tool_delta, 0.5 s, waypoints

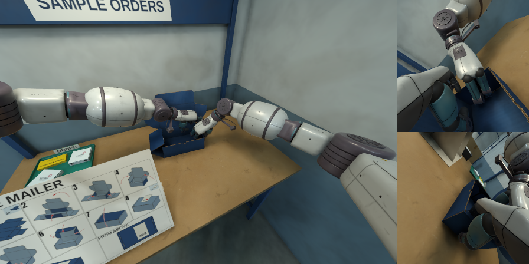R 15 540 592, -11 94 32, -95 -1 -31, 3, tips 21 50 151, 29 73 153, 6 74 152. L -38 490 628, 11 93 35, -88 26 -40, 27, tips 24 -25 133, 25 -91 134, 8 -55 93. Base. Head 3 40. Camera 569, 0 64 77, 100 0 0

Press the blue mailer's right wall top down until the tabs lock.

R501500504500500500497t507524490i500485494m500492497 L506507523498500501501t500500500i500500502m500500500 B500500500
